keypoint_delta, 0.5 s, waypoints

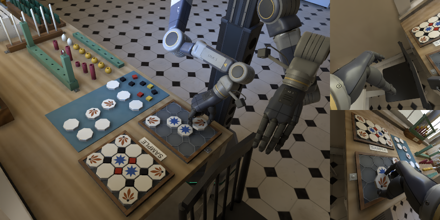R 158 688 655, -1 100 0, -99 0 -11, 34, tips 15 13 125, 15 79 126, 6 45 62, -10 43 56, -22 41 51. L 292 510 458, 0 100 0, 56 0 83, 96, tips 15 12 123, 21 -106 124, 4 -106 125, -13 -107 122, -28 -104 102. Base. Camera 741, 3 69 72, 100 -4 0

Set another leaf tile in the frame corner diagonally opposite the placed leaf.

R531511494485501495515501506t501512499i501489499m500500500r500500500l500500500 L500500500 B500500500
